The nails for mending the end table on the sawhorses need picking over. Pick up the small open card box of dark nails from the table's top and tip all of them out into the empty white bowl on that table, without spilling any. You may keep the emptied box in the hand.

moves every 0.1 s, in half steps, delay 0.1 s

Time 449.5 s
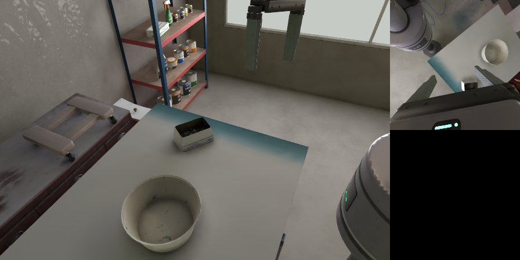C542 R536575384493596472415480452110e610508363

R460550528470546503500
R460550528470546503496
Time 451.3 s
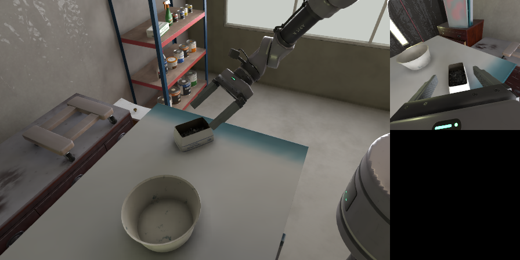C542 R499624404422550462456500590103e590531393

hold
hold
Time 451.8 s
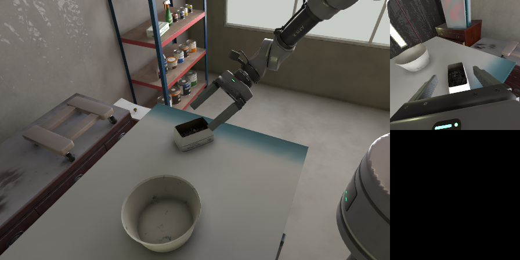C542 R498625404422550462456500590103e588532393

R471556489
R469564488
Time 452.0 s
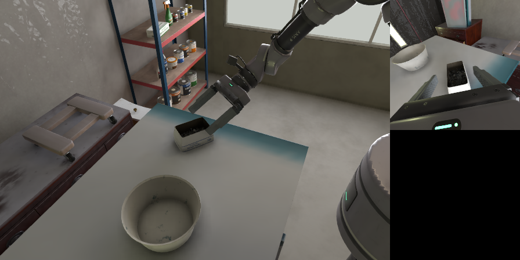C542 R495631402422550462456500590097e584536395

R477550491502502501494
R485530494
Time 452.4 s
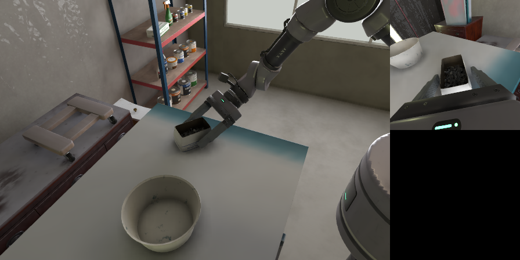C542 R491640400422550462456500590085e580542396

R500500500500500500494
hold
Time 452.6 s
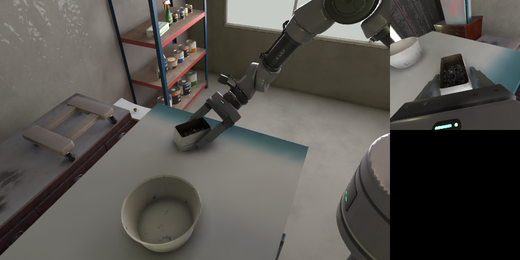C542 R491640400422550462457500590079e580542396

R500498500500500500494
hold
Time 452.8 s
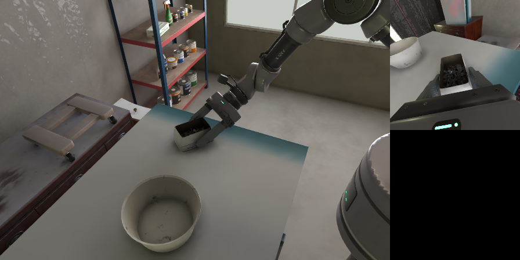C542 R490640400422550462456500590073e580542396

R500500500500500500494
hold
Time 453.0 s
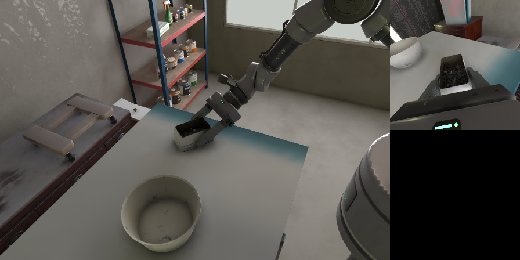C542 R491640400422550462456500590072e580542396

R500498500
R500482500
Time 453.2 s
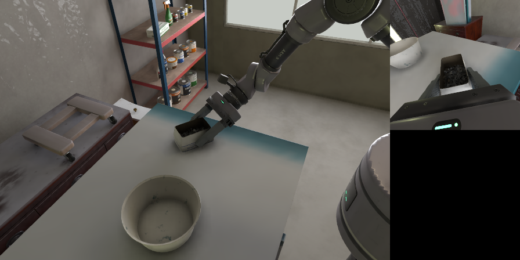C542 R491640400422550462456500590072e580542396

R498460499500500500494
R499436492
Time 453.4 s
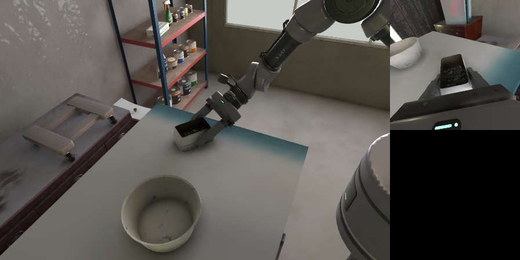C542 R490638400422550462457500590071e581539394

R497418483
R492414470
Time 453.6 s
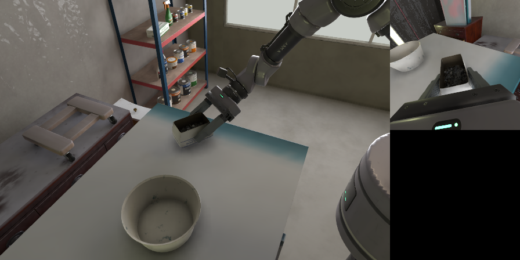C542 R490631399422551463457500590071e584534391

R484418454
R477432437
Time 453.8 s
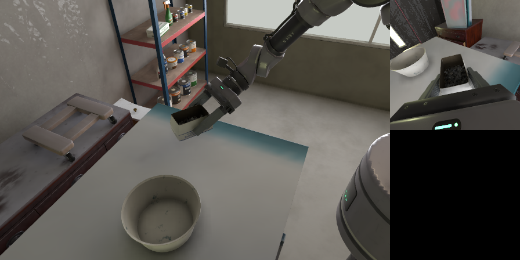C542 R489622396422551463457500590071e586528385

R474448423500498503500
R473464417504494505500
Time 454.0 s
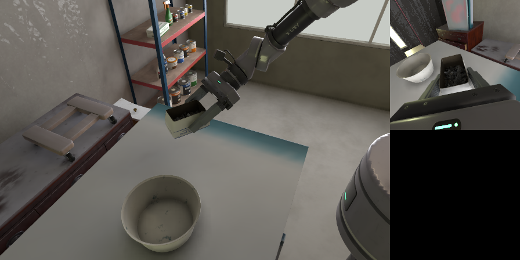C542 R486615388422551463457500590071e587525380

R473476414508492506500
R471484410516488509500
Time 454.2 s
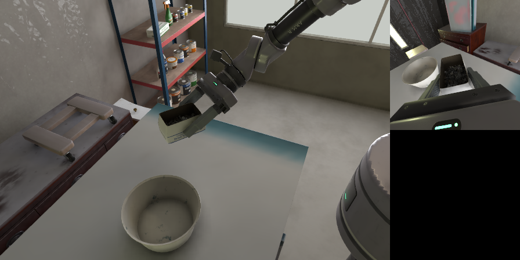C542 R483612378422550462455497589071e586523374

R472492409522482513500
R472494411528480515500
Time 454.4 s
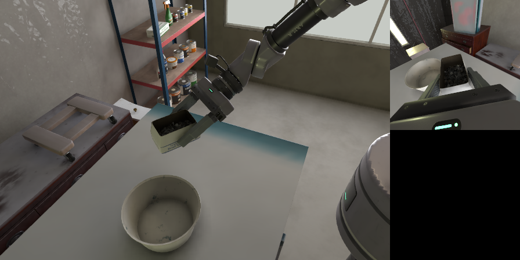C542 R479611368422551462451489586071e585522369

R474496413530478517500
R475498418528478515500
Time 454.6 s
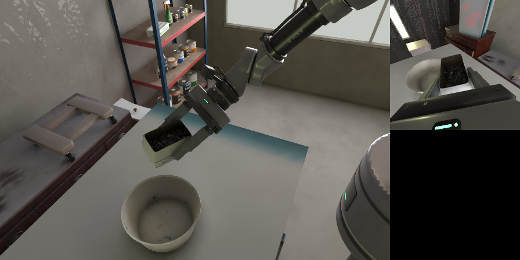C542 R476611358422551462445476580071e583522365

R480500429525482513500
R484500447517488510500
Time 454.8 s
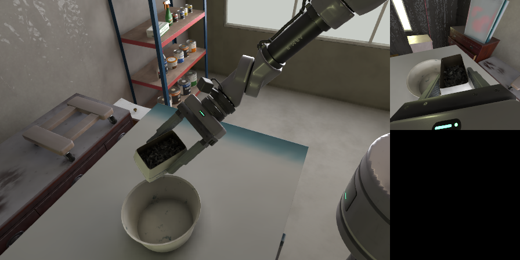C542 R473612349423551462441464572071e582523361

R491498464510492507500
R499498484505494503500
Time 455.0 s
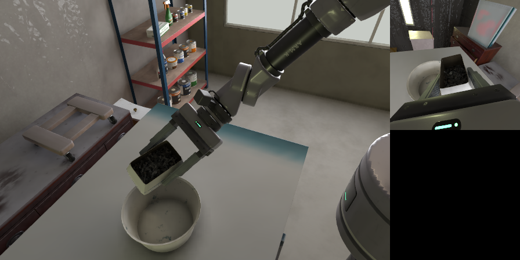C542 R471612344423551462439459568071e581523359

R501496498
hold
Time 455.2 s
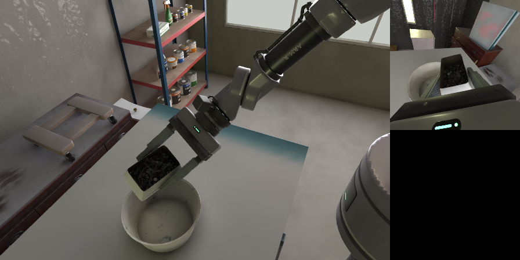C542 R471612342423551461438457566071e581523359

hold
R503498500500500503500
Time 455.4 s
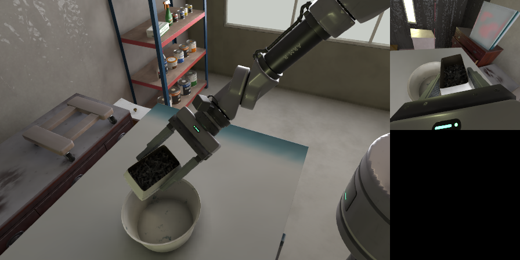C542 R471612343423551461438457566071e581523359

hold
R502496501
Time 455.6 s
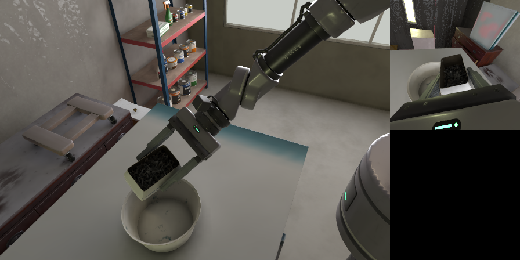C542 R471612342423550461439457566071e581523359

R499492504507496505500
R497490505515490510500
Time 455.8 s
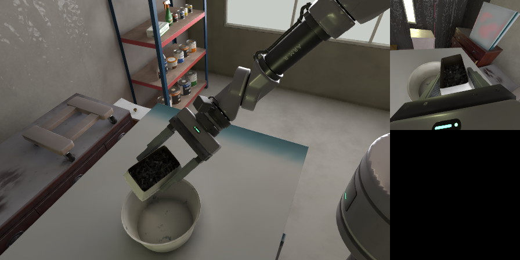C542 R471612343423550461438456565071e581523359

R495488507524484515500
R493486507532480518500
